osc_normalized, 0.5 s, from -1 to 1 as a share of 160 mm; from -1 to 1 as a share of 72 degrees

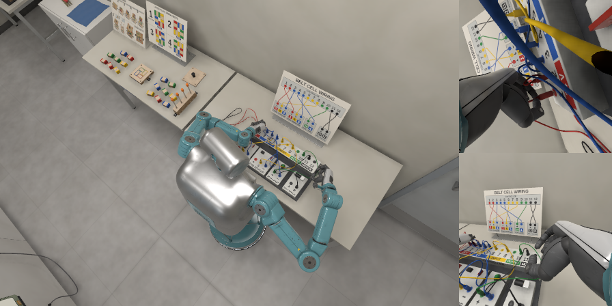R 376 -323 1061, 7 71 -70, 100 -9 0, 9, tips 17 30 106, 18 64 108, 7 44 75. L 508 143 916, 57 63 -53, -74 67 0, 0, tips 18 -37 105, 19 -53 108, 6 -43 69. Base. Camera -136 -397 2387, 23 34 -91, 62 -77 -13

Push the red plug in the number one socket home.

[0.000, 0.000, 0.000, 0.000, 0.000, 0.000, 0.82, 0.000, 0.000, 0.000, 0.000, 0.000, 0.000, 0.000, 0.000, 0.000, 0.008, 0.005, -0.021, 0.000, 0.000, 0.000, 1.00, 0.000, 0.000, 0.000, 0.000, 0.000, 0.000, 0.001, -0.001, -0.026, 0.000, 0.000, 0.000]
